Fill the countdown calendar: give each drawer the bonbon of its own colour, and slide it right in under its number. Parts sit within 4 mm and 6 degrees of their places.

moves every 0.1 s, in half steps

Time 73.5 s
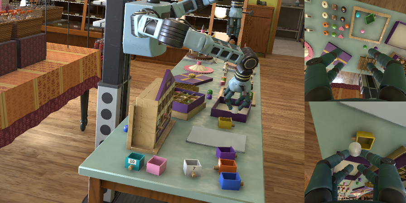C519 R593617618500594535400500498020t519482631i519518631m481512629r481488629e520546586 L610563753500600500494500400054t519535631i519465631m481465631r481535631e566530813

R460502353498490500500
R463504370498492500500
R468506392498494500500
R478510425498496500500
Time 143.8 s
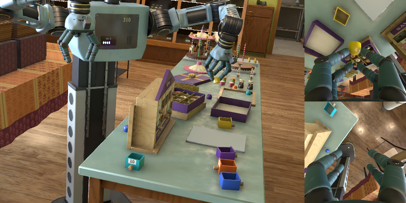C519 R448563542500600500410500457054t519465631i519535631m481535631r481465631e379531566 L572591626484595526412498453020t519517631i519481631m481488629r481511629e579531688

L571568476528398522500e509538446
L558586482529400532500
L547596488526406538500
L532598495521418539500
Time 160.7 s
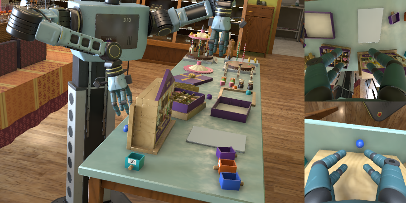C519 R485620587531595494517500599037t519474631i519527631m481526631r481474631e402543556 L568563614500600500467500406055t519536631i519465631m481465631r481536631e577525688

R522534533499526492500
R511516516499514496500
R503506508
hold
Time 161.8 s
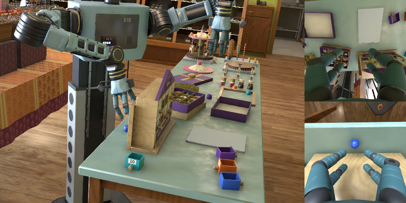C519 R487623590533594491526500597037t519474631i519527631m481526631r481473631e408547555 L568563614500600500467500406055t519536631i519465631m481465631r481536631e577525689

hold
hold
hold
hold
R506508499
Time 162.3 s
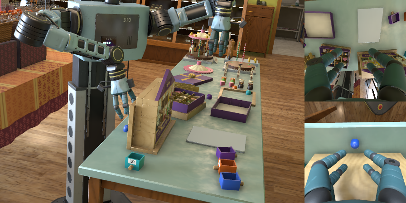C519 R487623590533594491526500597037t519474631i519527631m481526631r481473631e408547555 L567563614500600500467500406055t519536631i519465631m481465631r481536631e577525688

R514518498
R518532497
R516540497
R510542498
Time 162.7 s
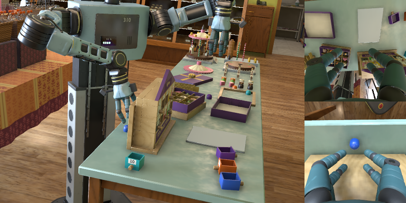C519 R490628589533594491525500597037t519474631i519527631m481526631r481473631e412550555 L568563614500600500467500406055t519536631i519465631m481465631r481536631e577525688

R504540499500500500500
R498530500
R496520501t500506500i500494500m500495500r500506500
R498510500t500502500i500498500m500499500r500502500e504498499
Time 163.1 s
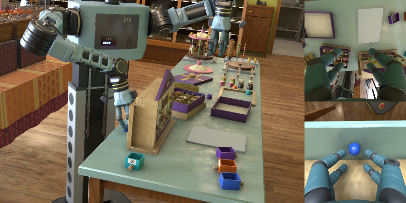C519 R491634589533594491525500597035t519475631i519526631m481526631r481474631e413554555 L567563614500600500467500406055t519536631i519465631m481465631r481536631e577525688

Rt500504499i500492498m500493499r500508498e504496499
Rt500505500i500495500m500496500r500505500
Rt500504500i500495500r500505500
Rt500504501i500497501m500497501r500503501
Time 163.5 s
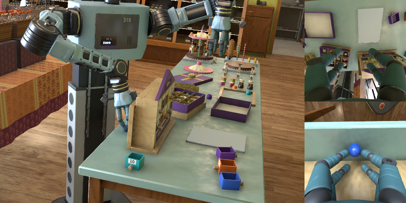C519 R491635589533594491525500597023t519480631i519519631m481521630r481481631e414553555 L568563614500600500467500406055t519536631i519465631m481465631r481536631e577524688

Rt500504500i500496500m500496500r500504500
Rt500499500i500501500m500496500
Rt500502499i500497499m500499499
Rt500505498i500492497m500495498r500506498
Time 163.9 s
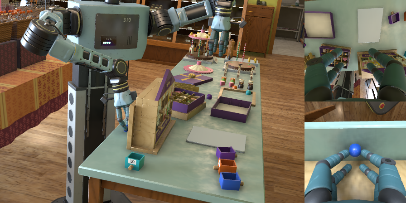C519 R491635589533594491525500597021t519481631i519519631m481517630r481484631e414553555 L568563614500600500467500406055t519536631i519465631m481465631r481536631e577524688

hold
Ri500493498
hold
hold
R498496500
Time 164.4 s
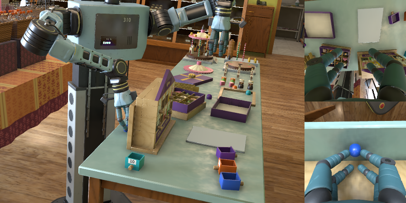C519 R491635589533594491525500597019t519482631i519518631m481513629r481489629e414553555 L568563614500600500467500406055t519536631i519465631m481465631r481536631e577524688

R498486500
R494474503500498500500
R481454505500488500500
R469438507500476500500
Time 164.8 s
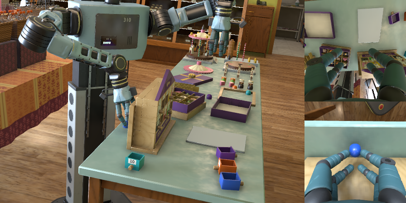C519 R489629589533594493522500598019t519482631i519518631m481513629r481489629e412551555 L568563614500600500467500406055t519536631i519465631m481465631r481536631e577524688

R465426498500462500500e438442504
R467428481500448500500
R460444456500430500500
R448464431500416500500
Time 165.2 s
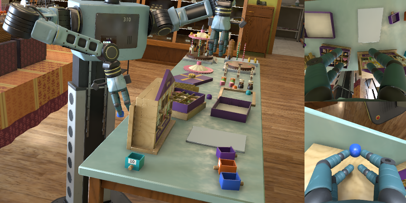C519 R483618585534594504488500599019t519482631i519518631m481513629r481489629e399542556 L568563614500600500467500406055t519536631i519465631m481465631r481536631e577524688

R440482417502406500500
R438492415502402500500
R440496417500398500500
R440498419500396500500
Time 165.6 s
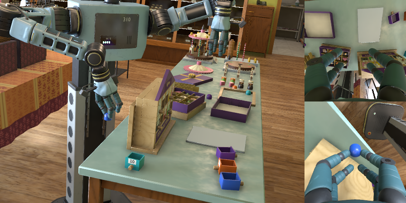C519 R472616570526594522435500576019t519482631i519518631m481513629r481489629e385543560 L567563614500600500467500406055t519536631i519465631m481465631r481536631e577524688

R442500420500396500500
R443500422500396500500
R443500422500394500500
R443500422500394500500e536498486
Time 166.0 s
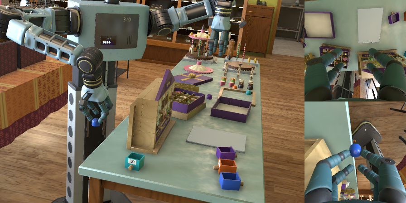C519 R461617556508594534403500522019t519482631i519518631m481513629r481489629e386544560 L567563614500600500467500406055t519536631i519465631m481465631r481536631e577524688

R442500420498396500500e540498485
R440500419498398500500e537496488
R436500415498400500500e531496491
R433500414498402502500
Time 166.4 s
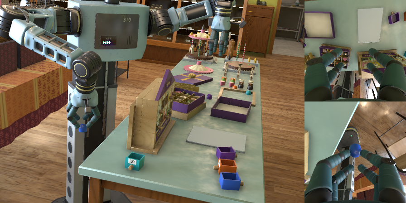C519 R450617541488594533407502463019t519482631i519518631m481513629r481489629e391544558 L567563614500600500467500406055t519536631i519465631m481465631r481536631e577524688

R436500417496414503500
R443502426496430503500
R459508446498452502500
R474514468498468502500
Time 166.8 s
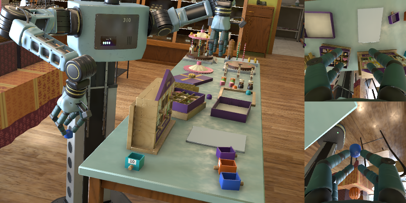C519 R441617529477594526429501430019t519482631i519518631m481513629r481489629e393544557 L567563614500600500467500406055t519536631i519465631m481465631r481536631e577525688

R487512484
hold
R498502500
hold
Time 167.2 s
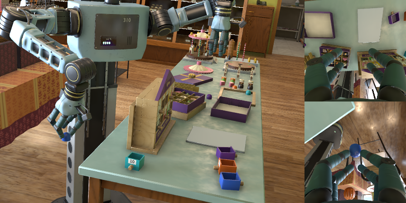C519 R440619528475594524432500427019t519482631i519518631m481513629r481489629e394545557 L567563614500600500467500406055t519536631i519465631m481465631r481536631e577525688

hold
hold
B503498506
B507495516
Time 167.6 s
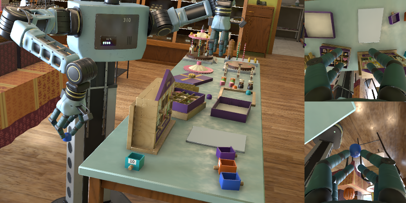C519 R442619527475594523433500426019t519482631i519518631m481513629r481489629e394545556 L568562615500600500468500405055t519536631i519465631m481465631r481536631e577525688

B513492528
B518489538
B523486548
B528484557
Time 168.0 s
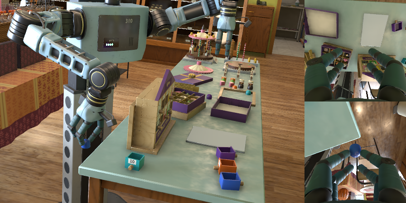C519 R460619516472594520443500418019t519482631i519518631m481513629r481489629e408545542 L574563619500600500480500402055t519536631i519465631m481465631r481536631e574525693

B531483565
B534481570
B536480574
B537479577
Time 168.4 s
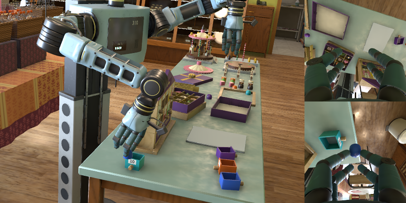C519 R494619504468594513462500408019t519482631i519518631m481513629r481489629e436545518 L583563629500600500502500400055t519536631i519465631m481465631r481536631e567525701

B537479578
B537480577
B536480575
B534481571
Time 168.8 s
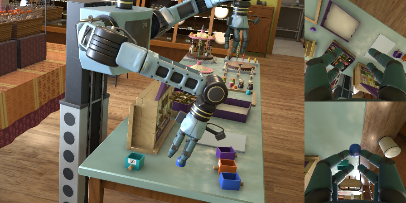C519 R532619500466594506484500401019t519482631i519518631m481513629r481489629e473545500 L590563642500600500525500403055t519536631i519465631m481465631r481536631e558525709

B531483564
B527485556
B523486548
B518489539
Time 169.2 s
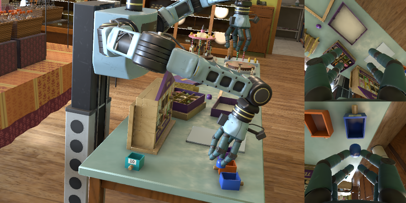C519 R560619502465594500501500400019t519482631i519518631m481513629r481489629e503545492 L594563652500600500541500409055t519536631i519465631m481465631r481536631e550525713

B513492528
B508495516
hold
hold
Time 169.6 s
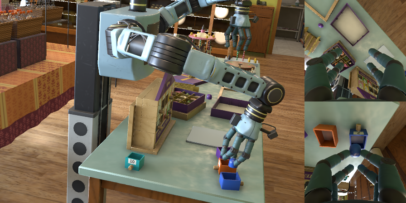C519 R567619503465594498505500400019t519482631i519518631m481513629r481489629e513545491 L594563654500600500544500410055t519536631i519465631m481465631r481536631e547525713

hold
hold
hold
R499506494500502500500
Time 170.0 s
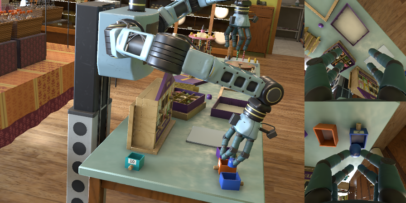C519 R566619503466594498505500400019t519482631i519518631m481513629r481489629e513545491 L594563654500600500544500410055t519536631i519465631m481465631r481536631e548525713

R496510490500504500500
R494520489500506500500
R494528491
R495532495
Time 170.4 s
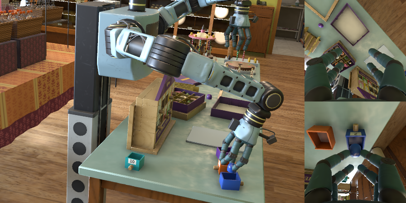C519 R566623501465594500502500400019t519482631i519518631m481513629r481489629e513546491 L594563654500600500544500410055t519536631i519465631m481465631r481536631e548525713

R498532498
R498526500
R498518500t500503499i500495498
R498510500t500501500i500498500
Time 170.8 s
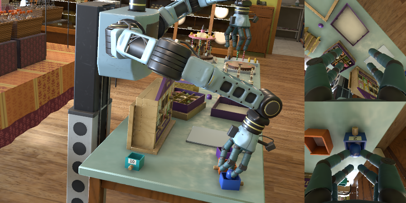C519 R566627501465594500502500400020t519482631i519518631m481513629r481489629e514548491 L594563654500600500544500410055t519536631i519465631m481465631r481536631e548525713

R498506500t500499500i500501500m500501500r500499500
Rt500497500i500503500m500504500r500496500
Rt500495500i500505500m500506500r500494500
Rt500485500i500515500m500516502r500481502
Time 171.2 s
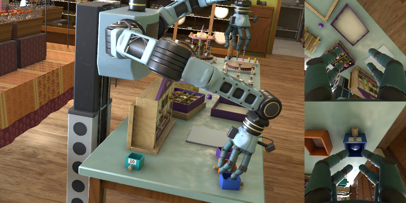C519 R566628501465594500502500400027t519478631i519522631m481517629r481485629e514549491 L594563654500600500544500410055t519536631i519465631m481465631r481536631e548525713

Rt500488500i500512500m500516502r500482502
R498492500t500491500r500485501
R500488500i500504500m500508501
R512486502499502496500r500496500
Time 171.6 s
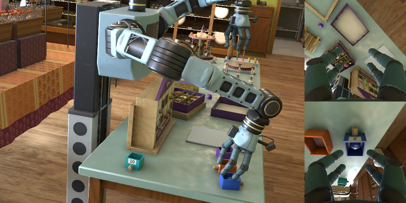C519 R566627501465594499502500400049t519467631i519532631m481531631r481469631e514548491 L594563654500600500544500410055t519536631i519465631m481465631r481536631e548525713

R527492502501502494500m500502500
R537500502501500494500
R537508502
R527508502499500496500
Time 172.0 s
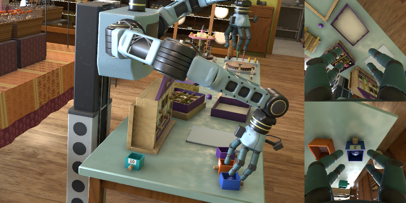C519 R572627501468595500501501400049t519467631i519533631m481533631r481468631e517549493 L594563654500600500544500410055t519536631i519465631m481465631r481536631e548525713

R512506502
R502500502500500498500
hold
R496498501
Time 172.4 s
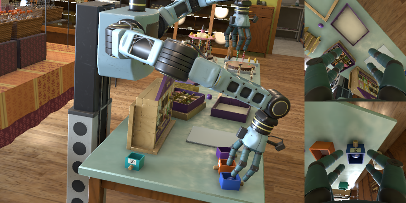C519 R573628502469595500501500400049t519467631i519533631m481533631r481468631e518549494 L594563654500600500544500410055t519536631i519465631m481465631r481536631e548525713

R500502500
R510512500
R522526500
R525536502
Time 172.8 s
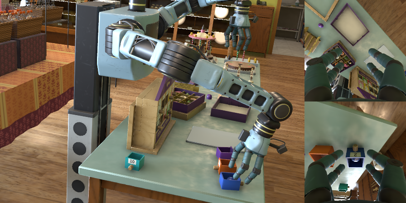C519 R576631502469595500501501400049t519467631i519533631m481533631r481468631e520551496 L594563654500600500544500410055t519536631i519465631m481465631r481536631e548525713

R520540501t500505500i500495500m500495500r500505500
R512528500
R504514501t500505500i500495500m500495500
Rt500505500i500495500m500501500r500499500
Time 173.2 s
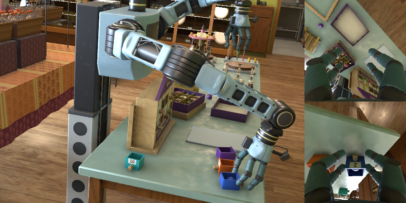C519 R578635502469595500501500400040t519472631i519528631m481530631r481470631e524554499 L594563654500600500544500410055t519536631i519465631m481465631r481536631e548525713

R498502500t500505500i500495500m500501500r500499500
Rt500502499i500495499m500495499r500505499
Rt500509497i500484495m500481496r500518496
Rt500516494i500473489m500469490r500531490
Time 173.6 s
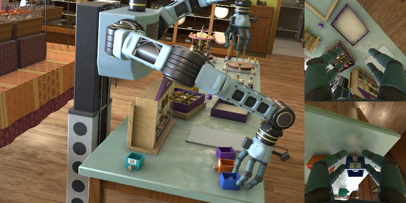C519 R579636502469595500501500400023t519479629i519518629m481529631r481471631e524554499 L594563654500600500544500410055t519536631i519465631m481465631r481536631e548525713

R498496500t500518493i500472487m500465486r500534487
R498488500499500504500t500510496i500484492m500469488r500531488
R498478500499500508500t500488505i500519507m500495500r500505500
R495458505498500500500i500521509m500494500r500506500
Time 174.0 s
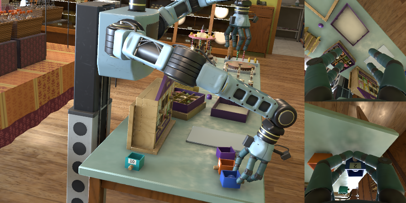C519 R579633502466594500501500400007t519485628i519508626m481529631r481471631e525554500 L594563654500600500544500410055t519536631i519465631m481465631r481536631e548525713

R488440514498502490500m500492500r500507500
R470434541497504484500i500510503m500490499r500509499
R449438573498508486500m500489499r500510499e445452460
R432446602498512490500m500488498r500512498
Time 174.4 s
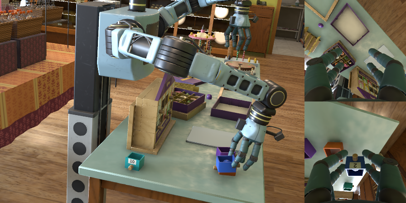C519 R573623510475597498498498400029t519477631i519523631m481529632r481471632e517547494 L594563654500600500544500410055t519536631i519465631m481465631r481536631e547525713

R422448620499514496500m500487498r500513498
R420450629502516500500m500486497r500514498
R418450631502518502500m500485497r500515497
R416452631503520504500m500484496r500516497
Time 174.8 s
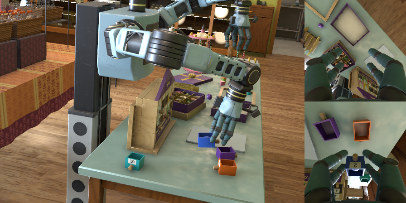C519 R560614532477597500489498401030t519477631i519523631m481529632r481471632e511542490 L594563654500600500544500410055t519536631i519465631m481465631r481536631e548525713

R414452630503520504500m500483496r500517496
R416450629502518502500r500518495
R417452625503516504500m500481495r500519495e528474522
R423462610504512512500r500520495e534478525
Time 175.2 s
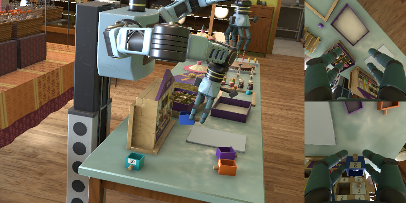C519 R546606554476597503478498402030t519477631i519523631m481529632r481472632e513538492 L594563654500600500544500410055t519536631i519465631m481465631r481536631e548525713

R429472588507510519500m500480494r500520494e532484523
R443484558509506519500m500479493r500521494
R456492531509504517500m500478493r500522493
R474498512m500477493r500523493
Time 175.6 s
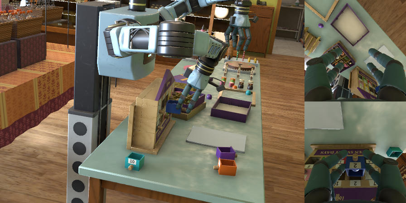C519 R536603564467594508475500403030t519477631i519523631m481528632r481472632e517536495 L594563655500600500544500410055t519536631i519465631m481465631r481536631e548524713

Rm500476492r500524492
Rm500475492r500525492
Rr500526491
Rm500474491
Rm500473490r500527490
R494500499m500472490r500528490
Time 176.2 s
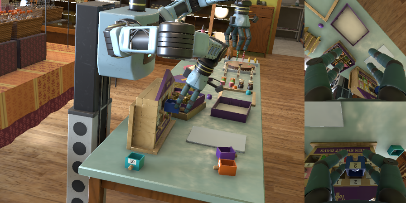C519 R535603565466593509475500403030t519477631i519523631m481528632r481472632e517537495 L594563654500600500544500410055t519536631i519465631m481465631r481536631e548524713

R490498502502502500500m500471489
R482498503r500529489
R473498506m500470488r500530488
R465500508m500469488r500531488
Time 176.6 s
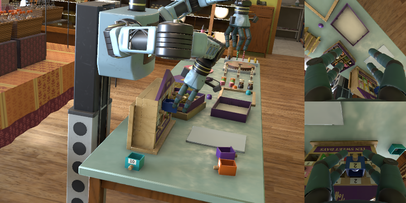C519 R533603565466593510474501403030t519477631i519523631m481528632r481472632e516537494 L594563654500600500544500410055t519536631i519465631m481465631r481536631e548524713

R459500511m500468487
R461500510r500532487
R465500508t500492500i500507500m500473489r500526489
R474500504t500481500i500519500m500485494r500514494
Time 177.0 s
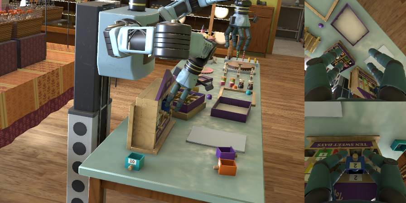C519 R527603567466593510474501403032t519476631i519524631m481528632r481472632e514537493 L594563654500600500544500410055t519536631i519465631m481465631r481536631e548524713

R484500503t500474500i500526500m500496498r500504498
Rm500500499r500500499
R496502501m500504500r500497500
Rm500507501r500493501
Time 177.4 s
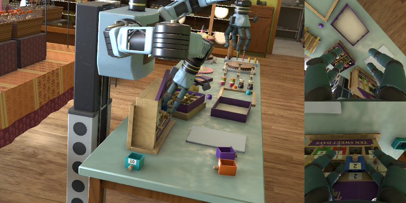C519 R525603567466593510474501403081t519451631i519548631m481530631r481470631e514537493 L594563654500600500544500410055t519536631i519465631m481465631r481536631e548524713

Rm500510501r500490501
Rm500515500r500485500
Rm500514500r500486500
R500500500m500511499r500489499
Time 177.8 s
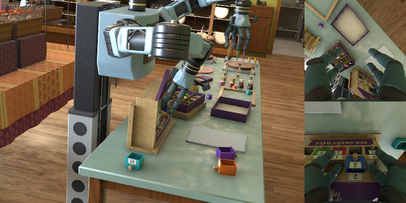C519 R525603567466593510474501403083t519450631i519550631m481543631r481457631e514537493 L594563654500600500544500410055t519536631i519465631m481465631r481536631e548524713

R504498497t500506500i500495500m500497500r500503500
R512498496m500496500r500504500
R519498495498498500500t500511500i500489500m500490500r500511500
R527496490498496500500t500511500i500488500m500495500r500505500
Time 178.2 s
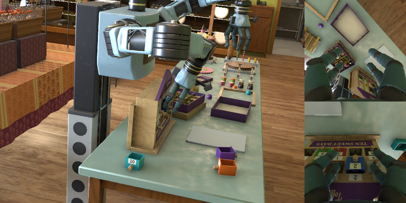C519 R527603567465593510474501403072t519456631i519545631m481542631r481458631e515537493 L594563654500600500544500410055t519536631i519465631m481465631r481536631e548524713

R526496484500490500500t500505500i500495500m500495500r500505500
R515498467500484498500t500504500i500495500m500496500r500504500
R499500456500480498500t500503500i500496500m500495500r500506500
R482502464500484500500t500508500i500488499m500487499r500513499
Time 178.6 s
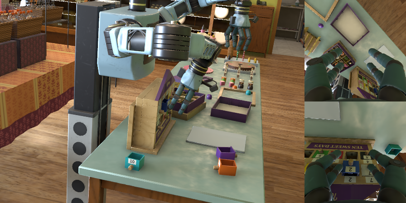C519 R530603562465593507482500402057t519464631i519537631m481537631r481464631e513538492 L594563655500600500544500410055t519536631i519465631m481465631r481536631e548524713

R473502482t500503500i500496500m500496500r500504500e482496491
R467502499500496500500t500499500i500501500m500501500r500498500
R469500507
R473500506
